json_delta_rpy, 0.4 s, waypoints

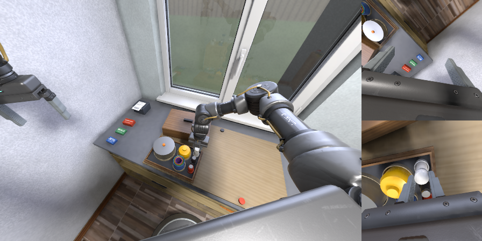R 499 -208 104, 0 0 -100, -55 -84 0, 29. L 469 330 521, 0 0 -100, 0 100 0, 110. Base. Camera 129 -17 777, 68 -15 -72, -22 -98 0

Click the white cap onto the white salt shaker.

{"right": {"position": {"x": 0.0, "y": 0.2, "z": -12.9}, "rotation": {"roll": 0.1, "pitch": -0.1, "yaw": 0.0}, "grip": 0.00}, "left": {"position": {"x": 0.0, "y": -0.1, "z": 0.0}}}
